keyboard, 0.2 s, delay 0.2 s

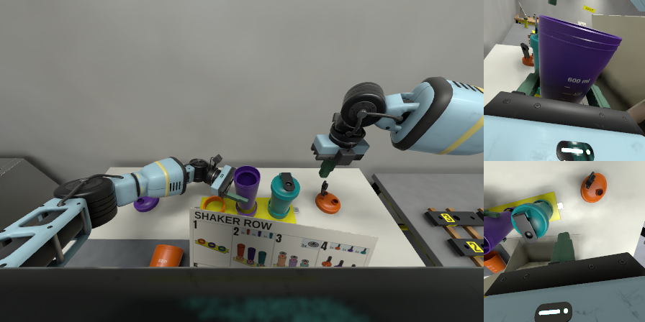R 240 357 308, -1 100 0, 100 1 1, 0. L 25 476 327, 92 9 -38, -38 1 -92, 76. Base. Camera 616, 0 71 71, 100 0 0

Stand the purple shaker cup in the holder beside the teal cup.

L> d1 f23 s1 x21
